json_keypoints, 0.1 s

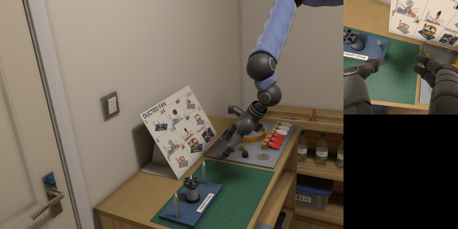R 673 -253 146, 57 -10 -81, 2 -99 14, 82, tips 0 -59 177, 15 46 176, -15 45 174. Base. Camera 360 819 705, 42 -84 -35, -91 -41 -10
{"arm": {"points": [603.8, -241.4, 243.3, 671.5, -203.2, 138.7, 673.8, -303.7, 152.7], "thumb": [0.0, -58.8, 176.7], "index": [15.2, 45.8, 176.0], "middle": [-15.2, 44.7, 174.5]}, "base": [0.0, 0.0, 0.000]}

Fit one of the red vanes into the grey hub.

{"arm": {"points": [582.4, -280.3, 236.1, 653.3, -261.5, 132.7, 652.0, -341.7, 149.7], "thumb": [0.0, -49.8, 176.7], "index": [15.2, 32.8, 160.0], "middle": [-15.2, 31.7, 160.5]}, "base": [0.0, -0.1, 0.000]}
